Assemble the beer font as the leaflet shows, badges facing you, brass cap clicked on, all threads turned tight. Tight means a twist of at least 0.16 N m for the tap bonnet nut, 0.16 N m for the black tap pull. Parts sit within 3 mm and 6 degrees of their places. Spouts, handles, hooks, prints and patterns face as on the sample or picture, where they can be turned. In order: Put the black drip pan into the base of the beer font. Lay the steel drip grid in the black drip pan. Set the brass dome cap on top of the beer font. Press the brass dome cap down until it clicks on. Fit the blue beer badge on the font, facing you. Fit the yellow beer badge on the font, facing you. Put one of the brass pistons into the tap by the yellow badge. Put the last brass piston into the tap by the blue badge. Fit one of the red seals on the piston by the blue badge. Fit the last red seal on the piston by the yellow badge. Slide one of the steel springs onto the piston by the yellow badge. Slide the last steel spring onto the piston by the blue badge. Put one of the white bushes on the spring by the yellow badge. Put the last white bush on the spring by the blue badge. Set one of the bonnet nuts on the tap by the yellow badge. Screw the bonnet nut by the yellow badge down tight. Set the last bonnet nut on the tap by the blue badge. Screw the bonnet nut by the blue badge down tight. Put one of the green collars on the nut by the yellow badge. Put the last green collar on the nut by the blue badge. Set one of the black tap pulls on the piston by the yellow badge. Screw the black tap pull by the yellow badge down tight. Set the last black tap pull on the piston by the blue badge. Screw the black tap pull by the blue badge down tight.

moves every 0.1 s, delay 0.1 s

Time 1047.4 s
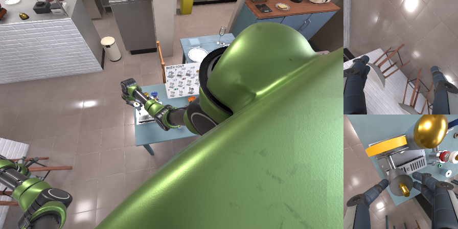C563 R435716378528596504595472513050t500465646i512533647m488532647e496644316 L305695263456588518563545437126t500575645i512426647m488426647e397633227 E452563

R502499497500432500500
R502500497500432500500
R503499498500432500500
R503499498500432500500
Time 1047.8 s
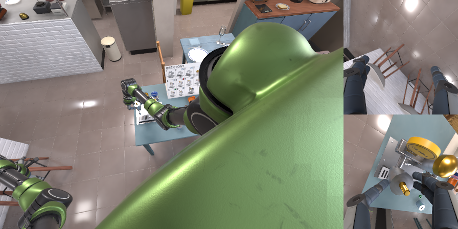C563 R435716377516596523555472579050t500465646i512533647m488533647e496643316 L305695263456588518563545437126t500575645i512426647m488426647e397633227 E452563

R504499499500432499500
R504499500500432499500
R503500500500432499500
R503499500500433499500
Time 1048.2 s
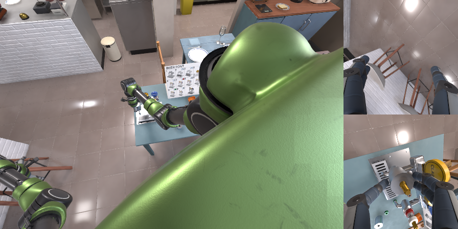C563 R436716378494596528480472594050t500465646i512533647m488533647e495643317 L305695263456588518563545437126t500575645i512426647m488426647e397633227 E452563

R503499501500433499500
R503499501500432499500
R502499502500432499500
R502499502500432499500
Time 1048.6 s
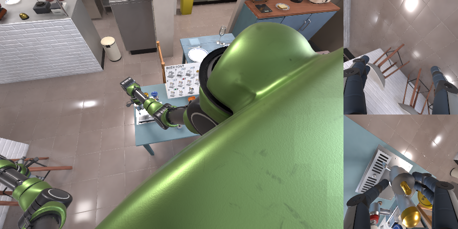C563 R436716378475596512413472541050t500465646i512533647m488533647e495643317 L305695263456588518563545437126t500575645i512426647m488426647e397633227 E452563

R501499502500432500500
R501499501501434500500
R501499501501441499500
R501499501501452499500
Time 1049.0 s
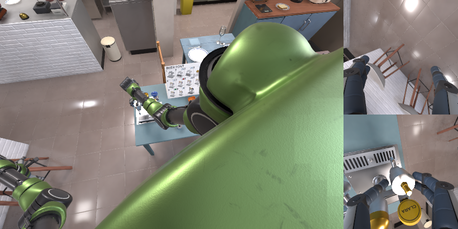C563 R436716378473596493407472476050t500465646i512533647m488533647e495643317 L305695263456588518563545437126t500575645i512426647m488426647e397633227 E452563

R501499500500470499500
R502500499500486500500
hold
hold
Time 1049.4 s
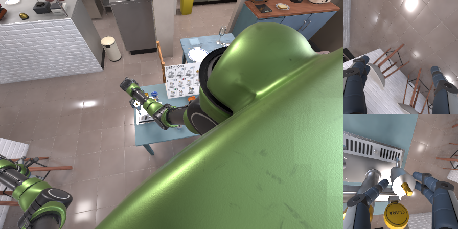C563 R436716378476596486417473452050t500465646i512533647m488533647e495643316 L305695263456588518563545437126t500575645i512426647m488426647e397633227 E452563

R501499500
Rt500504500i500495500m500496500
Rt500505500m500495500
R501499499500501500500t500505500i500495500m500495500
Rt500505500i500500499m500500499
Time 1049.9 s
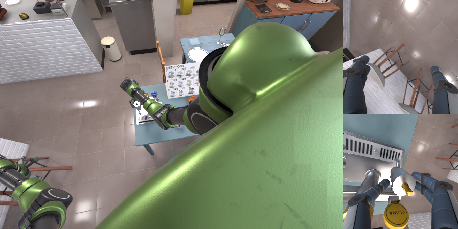C563 R436716378476596486416473452045t500469646i512531647m488531647e495643317 L305695263456588518563545437126t500575645i512426647m488426647e397633227 E452563

R502499499500502500500t500505500i500501500m500501500
Rt500504499i500495499m500495499
R501499499500504500500t500511497i500488498m500488498
R501499499500513500500t500518494i500482496m500482496
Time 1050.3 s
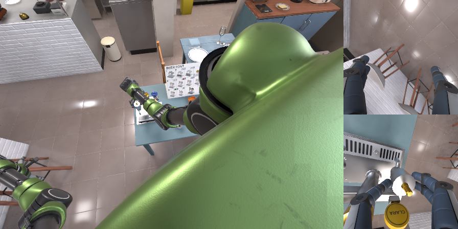C563 R436716378476596487415473454042t500472646i512531647m488531647e495643316 L305695263456588518563545437126t500575645i512426647m488426647e397633227 E452563

R502499498500527500500t500519493i500482495m500481495
R502499498500544501500t500520493i500482495m500481495
R502499497500557501500
R501499497500564501500
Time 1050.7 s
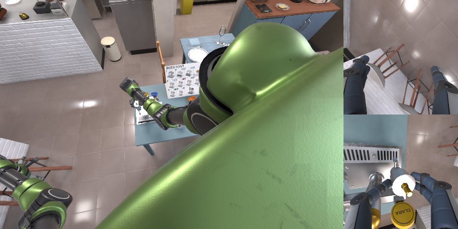C563 R436716378473596497405473487039t500473645i512529647m488529647e495643317 L305695263456588518563545437126t500575645i512426647m488426647e398633227 E452563

R501499497499567501500
R500499498499568501500
R500499498499568501500
R499499499500568501500
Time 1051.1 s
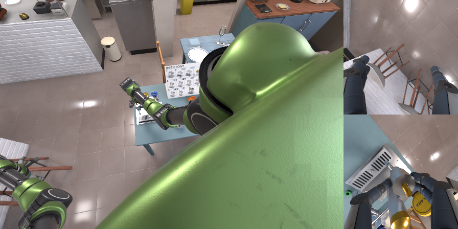C563 R436716377481596520431473567039t500473645i512529647m488529647e494643317 L305695263456588518563545437126t500575645i512426647m488426647e397633227 E452563

R499499500500568501500
R499499500500568502500
R499499501500568502500
R500499501500568502500
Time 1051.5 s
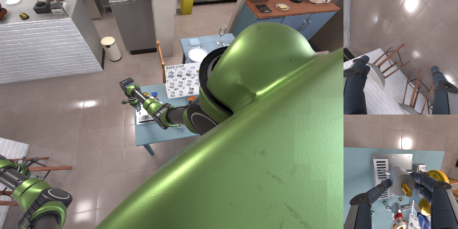C563 R436716377499596528491472596039t500472645i512528647m488529647e495643317 L305695263456588519563545437126t500575645i512426647m488426647e398633227 E452563

R500499502500569501500
R500499502500569501500
R501499502500569501500
R501499503501568501500
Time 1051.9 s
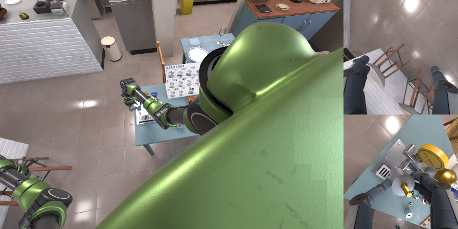C563 R435716377520596520564472571039t500472645i512528647m488528647e495643317 L305695263456588518563545437126t500575645i512426647m488426647e398633227 E452563

R502499503501568501500
R502499503501568501500m500484495
R503499503501566501500
R503499502501559501500
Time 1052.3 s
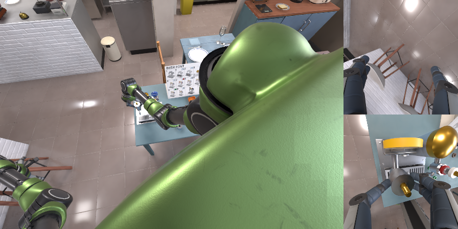C563 R435716378528596497596472492039t500471645i512527646m488527646e496643316 L305695263456588518563545437126t500575645i512426647m488426647e398633226 E452563

R503499502501548500500
R503499501501530500500
hold
hold
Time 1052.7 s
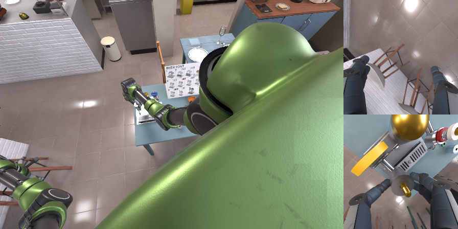C563 R435716378524596486584473453039t500471645i512527646m488527646e496644316 L305695263456588518563545437126t500575645i512426647m488426647e398633226 E452563

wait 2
Rt500511497i500492498m500492498
Rt500499500i500499500m500499500
R502499500501498499500t500499500i500501500m500501500
R502499500501496499500t500498500i500503500m500503500
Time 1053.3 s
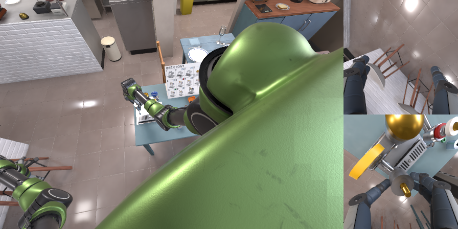C563 R435716378524596486583473452041t500469645i512527647m488528647e496644316 L305695263456588518563545437126t500575645i512426647m488426647e398633227 E452563

R501500499500486500500t500498500i500504500m500504500
R501500498500473500500t500498500
R501500498500456500500
R501499497500443499500
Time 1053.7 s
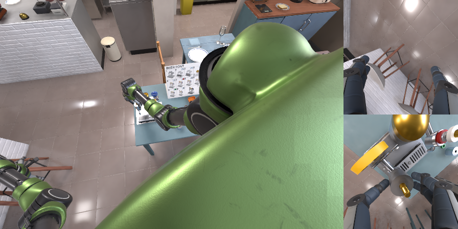C563 R435716378526596492591472470048t500466645i512531647m488531647e496644316 L305695263456588518563545437126t500575645i512426647m488426647e397633227 E452563

R501499497500436500500
R502499496500433500500
R503499497500432500500
R503499497500432500500
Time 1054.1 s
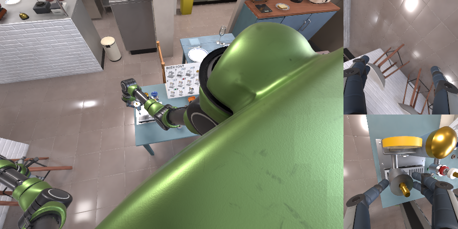C563 R435716378525596512587472541049t500466645i512531647m488532647e496644316 L305695263456588518563545437126t500575645i512426647m488426647e397633227 E452563

R503499498500432500500
R503500499500433500500
R503500499500432499500t500501500i500501500m500501500
R503499500500432499500i500502500
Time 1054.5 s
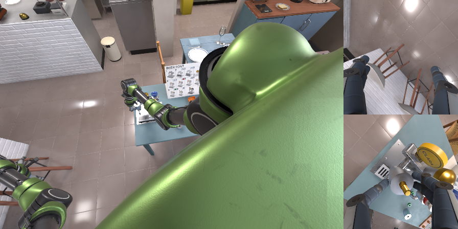C563 R436716377508596527529472592049t500466645i512531647m488532647e495643317 L305695263456588518563545437126t500575645i512426647m488426647e397633227 E452563

R503499500500432499500
R503499500500433499500t500499500i500501500
R503499501500433499500t500499500
R503499501500432499500
